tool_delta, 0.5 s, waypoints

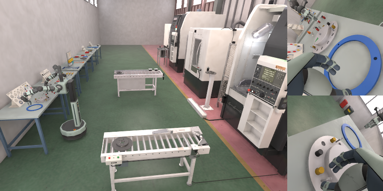R -1965 1349 3128, 0 100 0, 18 0 -98, 28, tips 12 19 104, 20 60 105, 6 60 105, -8 33 55. L -1943 1339 2535, 1 100 1, 12 1 -99, 41, tips 13 -12 104, 20 -66 105, 5 -67 105, -8 -34 56. Base. Camera 2307, 1 41 91, 100 -1 0

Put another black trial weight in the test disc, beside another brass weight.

R438339515500500571501t500500500i500500500m500500500r500500500 L500500500500500500501t500500500i500500500m500500500r500500500 B500500500
